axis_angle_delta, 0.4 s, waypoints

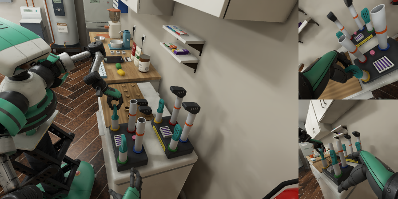R 516 -286 178, -35 82 -45, 71 55 45, 96, tips 15 -12 123, 21 106 124, 4 106 125, -13 107 122, -28 104 102. L 417 104 232, 1 1 -100, -93 -37 -1, 13, tips 15 -32 124, 24 -60 126, 7 -60 125, -10 -43 56, -22 -42 51. Base. Camera 551 -626 857, 6 80 -60, 99 2 12

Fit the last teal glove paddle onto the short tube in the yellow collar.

right position: 0.0 0.0 0.0; thumb: 0.0 0.0 0.0
left position: 0.0 0.1 1.5; rotation: 0.38 0.92 -0.11 0.1; gripper: 2.7; thumb: 0.0 0.9 0.0; index: 0.0 -1.0 -0.1; middle: 0.0 -0.9 0.0; ring: 0.0 0.2 0.4; little: 0.0 0.0 0.0
base: 0.0 0.0 0.0
